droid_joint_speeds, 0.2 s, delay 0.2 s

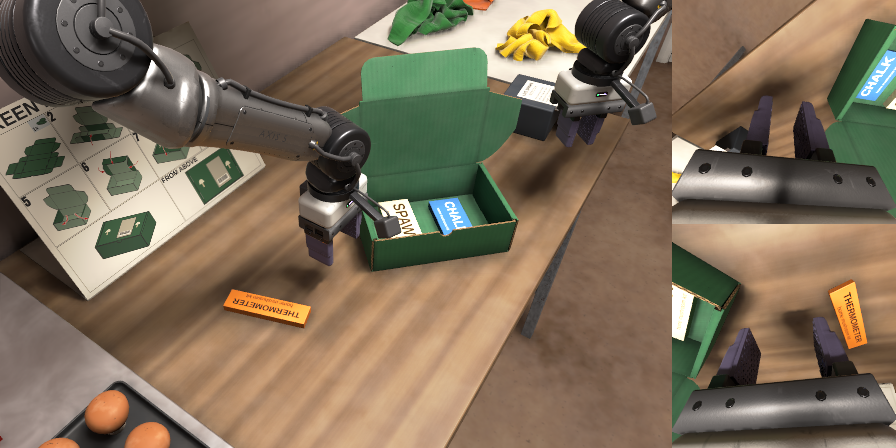R joints 46 26 -126 99 30 -56 -107, 216 -132 902, 0 0 -100, 56 -83 0, 58. L joints 47 56 -123 116 23 -51 -97, 194 296 966, 0 -1 -100, -18 -98 0, 26. Torso joints 675. Base. Camera 757 -327 1476, -68 25 -69, 36 93 -1

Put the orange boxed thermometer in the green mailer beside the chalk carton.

[0.09, 0.32, -0.06, -0.04, 0.04, 0.29, -0.77, 0.39, 0.00, 0.01, 0.00, 0.02, 0.00, -0.01, 0.00, 0.72, -0.005, 0.000, 0.000, 0.00]
